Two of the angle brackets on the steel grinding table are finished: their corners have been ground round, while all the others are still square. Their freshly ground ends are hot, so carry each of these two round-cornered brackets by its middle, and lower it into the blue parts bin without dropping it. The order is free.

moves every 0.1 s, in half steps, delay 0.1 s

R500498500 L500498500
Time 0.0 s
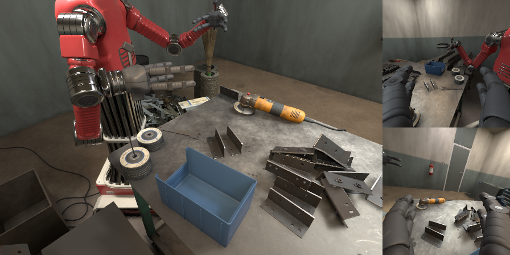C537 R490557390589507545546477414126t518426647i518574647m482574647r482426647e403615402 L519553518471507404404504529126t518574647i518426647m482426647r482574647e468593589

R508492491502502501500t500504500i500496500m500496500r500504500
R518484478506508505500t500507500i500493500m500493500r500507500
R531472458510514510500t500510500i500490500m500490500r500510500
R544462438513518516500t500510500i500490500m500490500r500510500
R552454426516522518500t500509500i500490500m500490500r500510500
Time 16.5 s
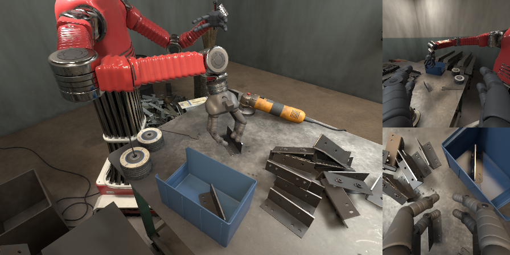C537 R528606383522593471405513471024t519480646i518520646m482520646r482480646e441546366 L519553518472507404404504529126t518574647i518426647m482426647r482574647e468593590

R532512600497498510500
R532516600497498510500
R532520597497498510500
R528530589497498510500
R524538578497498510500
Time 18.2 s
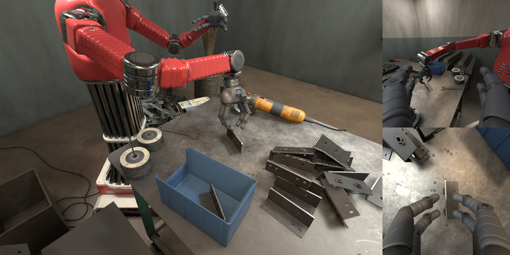C537 R539624415511594468405500469024t519480646i518520646m482520646r482480646e466557387 L519553518471507404404504529126t518574647i518426647m482426647r482574647e469593590

R499554502t500504500i500496500m500495500r500504500
R500538500t500504500
R500518500t500504500i500496500m500495500r500504500
Rt500504500i500496500m500495500r500504500
Rt500504500i500496500m500495500r500504500
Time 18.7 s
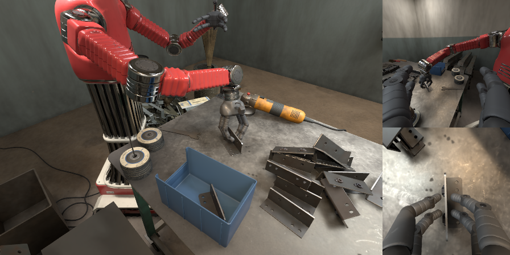C537 R539635415510594468405500469016t519484646i518516646m482516647r482483646e467561389 L519553518471507404404504529126t518574647i518426647m482426647r482574647e469593590

Rt500504500i500496500m500495500r500504500
Rt500504500i500496500m500495500r500504500
Rt500505500i500496500m500495500r500505500
Rt500499500i500496500m500499500r500499500
R498498499t500501500i500499500m500498499r500501499
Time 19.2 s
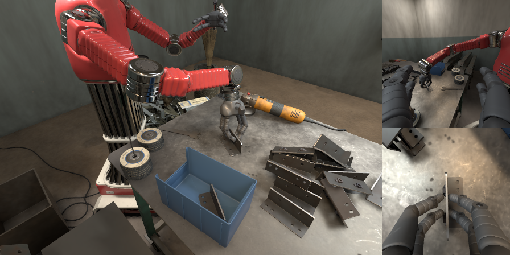C537 R539634415511594468405500469005t519490647i518511647m482510647r482487647e466561389 L519553518471507404404504529126t518574647i518426647m482426647r482574647e468593590

Rt500511495i500485493m500483492r500517492
Rt500522488i500472483m500470482r500532482
Rt500528483i500463474m500461473r500540474
Rt500524485
R500486500t500521488i500468479m500465477r500535478
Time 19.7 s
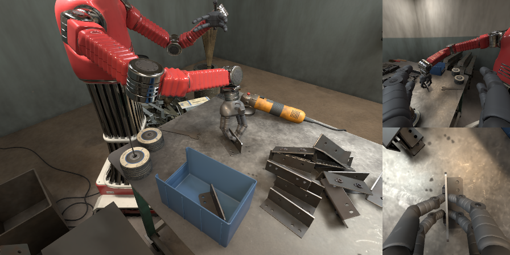C537 R539635415511594468405500469000t518494645i518508645m482508646r482490646e466561389 L519553518471507404404504529126t518574647i518426647m482426647r482574647e469593590

R498468499t501516492i500475486m500472484r500527485
R496444492r500525486
R488422483500498500500t502518490i500474484m500472483r500525485
R478410470499494502500t502521487i500471481m500469480r500528482e476454463
R469410452500490500500t502524485i500468478m500465477r500532479
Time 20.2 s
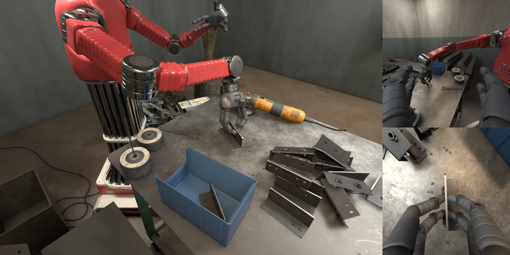C537 R537620412511594468406500467000t517493645i518507645m482507645r482492645e463554383 L519553518471507404404504529126t518574647i518426647m482426647r482574647e468593589

R462420436500488500500t502525484i500466476m500464475r500533477
R454434427499488502500
R453440424500488503500
R451442420502488501500
R451450420500488500500
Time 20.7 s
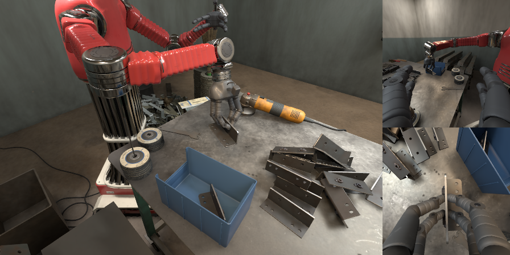C537 R526604393514594470410500457000t517493645i518507645m482507645r482493645e447546369 L519553518471507404404504529126t518574647i518426647m482426647r482574647e468593589

R448456415500488500500
R446464413499488502500
R443470411499488502500
R443480411500488500500
R444490409500488500500
